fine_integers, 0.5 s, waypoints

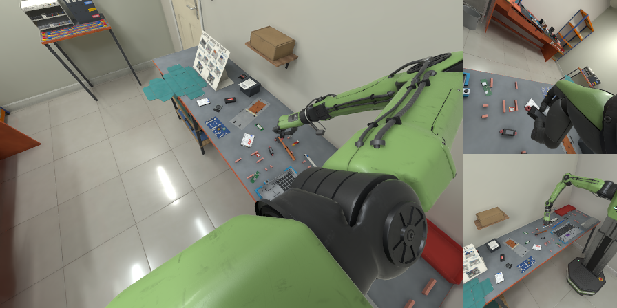R 384 -500 212, 14 -13 -98, 66 75 -1, 6, tips 18 31 107, 18 61 108, 6 44 65, -10 41 58. Base. Camera 106 -37 819, 44 -27 -86, -53 -85 0
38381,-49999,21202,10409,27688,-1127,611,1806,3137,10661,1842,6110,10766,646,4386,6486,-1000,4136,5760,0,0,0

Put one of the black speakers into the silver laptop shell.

38406,-49891,21326,10406,27675,-1115,0,1705,3437,10461,1908,5674,10569,646,4486,6386,-1000,4236,5760,-8724,281,-667
